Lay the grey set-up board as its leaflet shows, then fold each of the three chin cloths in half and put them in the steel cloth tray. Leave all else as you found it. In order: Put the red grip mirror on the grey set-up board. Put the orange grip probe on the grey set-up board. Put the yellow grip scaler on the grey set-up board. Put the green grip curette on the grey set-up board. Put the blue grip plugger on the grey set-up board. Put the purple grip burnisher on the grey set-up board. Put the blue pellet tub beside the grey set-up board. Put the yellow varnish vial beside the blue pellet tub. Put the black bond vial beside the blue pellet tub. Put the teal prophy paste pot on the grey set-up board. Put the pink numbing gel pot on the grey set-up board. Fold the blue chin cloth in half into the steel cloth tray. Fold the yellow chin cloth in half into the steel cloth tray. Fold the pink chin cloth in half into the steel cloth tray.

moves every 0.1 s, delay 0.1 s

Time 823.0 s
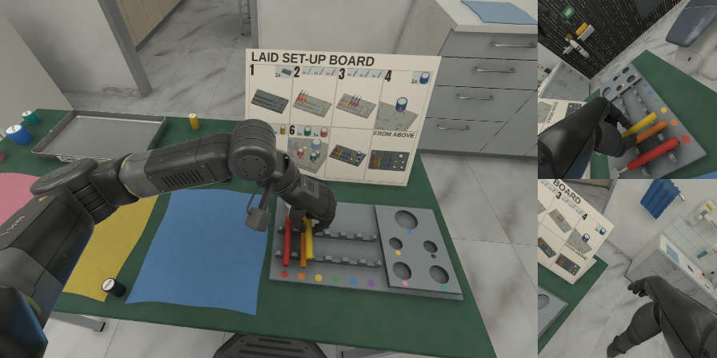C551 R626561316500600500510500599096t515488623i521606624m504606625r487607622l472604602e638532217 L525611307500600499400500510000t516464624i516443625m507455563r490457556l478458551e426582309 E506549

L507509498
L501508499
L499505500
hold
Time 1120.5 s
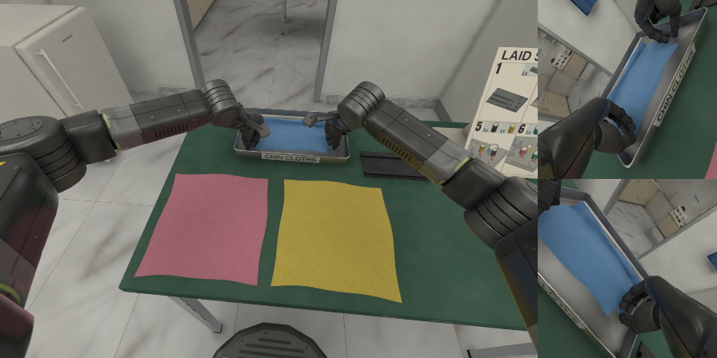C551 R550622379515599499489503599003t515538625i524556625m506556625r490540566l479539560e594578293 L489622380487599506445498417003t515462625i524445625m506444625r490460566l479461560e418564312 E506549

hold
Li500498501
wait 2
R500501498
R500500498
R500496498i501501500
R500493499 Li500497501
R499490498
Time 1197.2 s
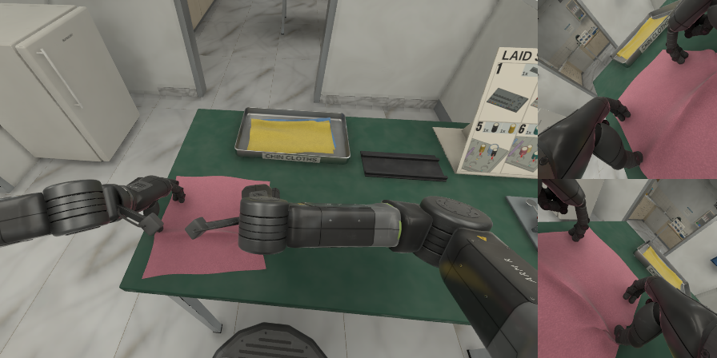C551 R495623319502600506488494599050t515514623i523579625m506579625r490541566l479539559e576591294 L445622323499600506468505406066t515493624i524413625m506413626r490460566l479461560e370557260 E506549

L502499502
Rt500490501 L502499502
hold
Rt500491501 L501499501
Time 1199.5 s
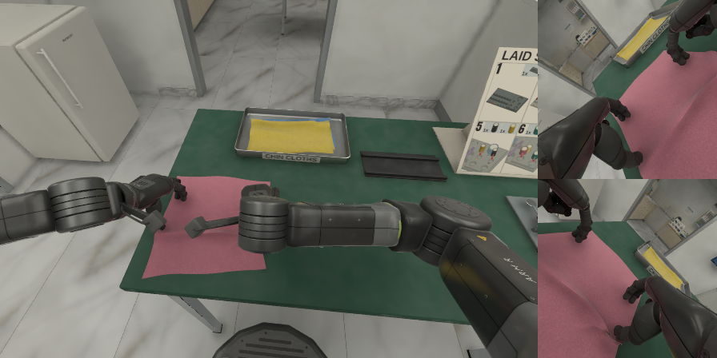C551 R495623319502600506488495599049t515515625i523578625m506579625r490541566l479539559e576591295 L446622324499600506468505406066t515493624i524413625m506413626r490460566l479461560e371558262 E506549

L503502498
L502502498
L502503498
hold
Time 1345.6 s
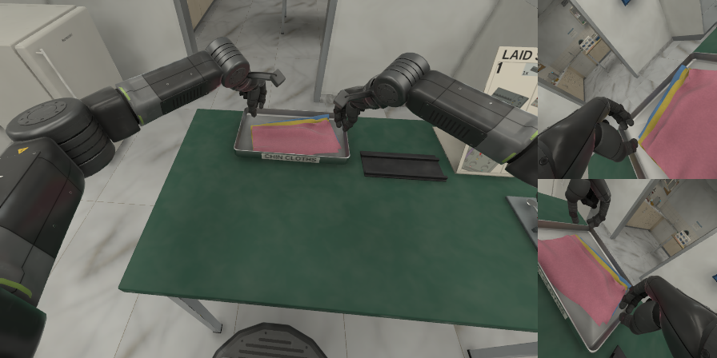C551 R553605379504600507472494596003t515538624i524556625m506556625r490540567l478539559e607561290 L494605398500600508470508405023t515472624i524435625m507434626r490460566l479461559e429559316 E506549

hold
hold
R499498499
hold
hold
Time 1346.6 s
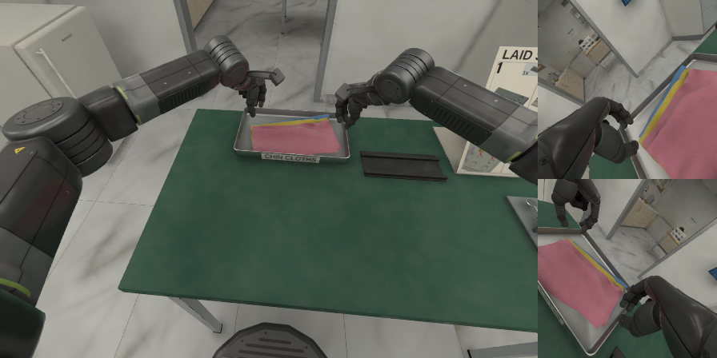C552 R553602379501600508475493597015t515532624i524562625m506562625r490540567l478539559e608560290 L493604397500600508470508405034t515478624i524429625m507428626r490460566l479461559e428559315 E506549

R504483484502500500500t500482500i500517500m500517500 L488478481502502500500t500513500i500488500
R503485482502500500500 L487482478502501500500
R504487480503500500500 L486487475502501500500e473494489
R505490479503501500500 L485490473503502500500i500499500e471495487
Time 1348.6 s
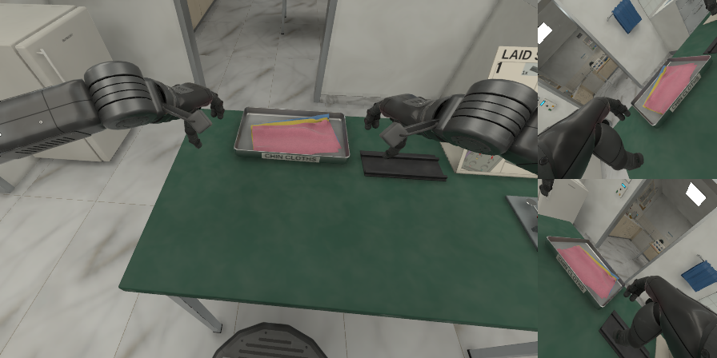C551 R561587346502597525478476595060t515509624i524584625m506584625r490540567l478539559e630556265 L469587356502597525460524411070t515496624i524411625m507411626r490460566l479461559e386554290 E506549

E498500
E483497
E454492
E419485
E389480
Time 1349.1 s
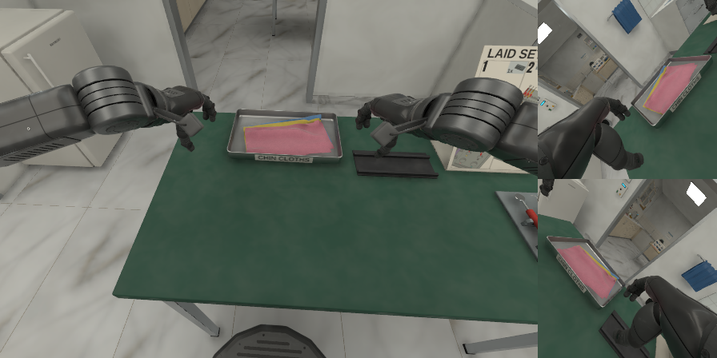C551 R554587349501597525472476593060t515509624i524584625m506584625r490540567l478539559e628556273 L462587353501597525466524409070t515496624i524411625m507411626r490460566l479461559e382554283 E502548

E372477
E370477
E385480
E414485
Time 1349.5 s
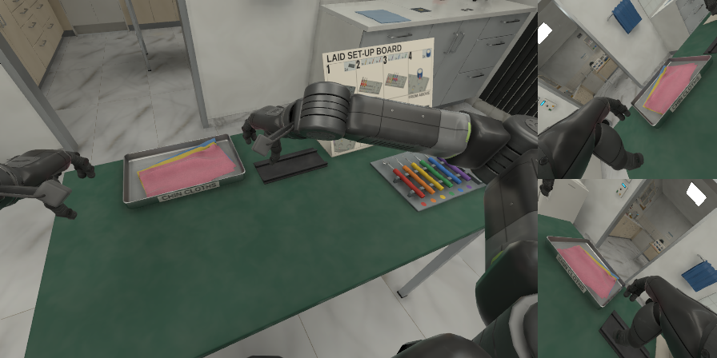C546 R492589358489597523432476569060t515509624i524584625m506584625r490540567l478539559e593558325 L408589318489597523512524404070t515496624i524411625m507411626r490460566l479461559e371556219 E474543

hold
hold
hold
hold
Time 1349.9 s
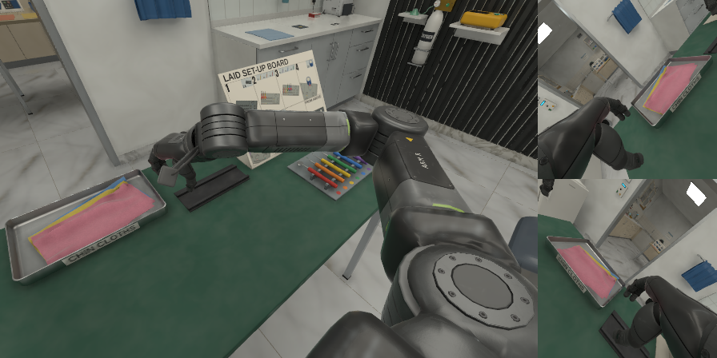C542 R455590348483597519415476547060t515509624i524584625m506584625r490540567l478539559e561559346 L386590286483597518539524411070t515496624i524411625m507411626r490460566l479461559e379557181 E458540

hold
hold
hold
hold
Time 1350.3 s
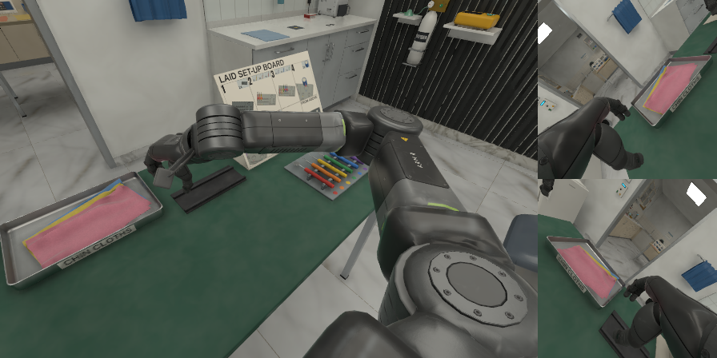C542 R454590348483597519415476546060t515509624i524584625m506584625r490540567l478539559e560559346 L386590286483597518540524411070t515496624i524411625m507411626r490460566l479461559e379557180 E457540

hold
hold
hold
hold
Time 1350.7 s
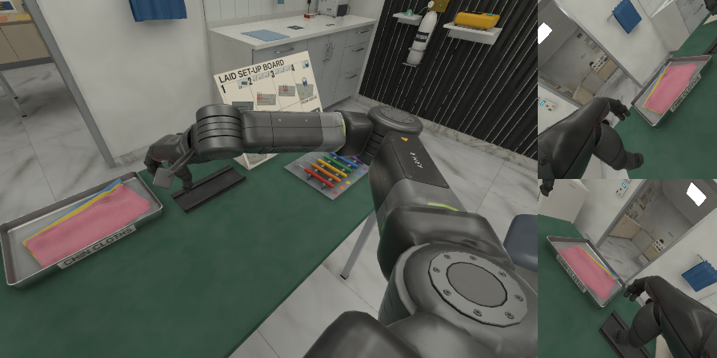C542 R454590348483597519415476546060t515509624i524584625m506584625r490540567l478539559e560559346 L386590286483597518540524411070t515496624i524411625m507411626r490460566l479461559e379557180 E457540

done
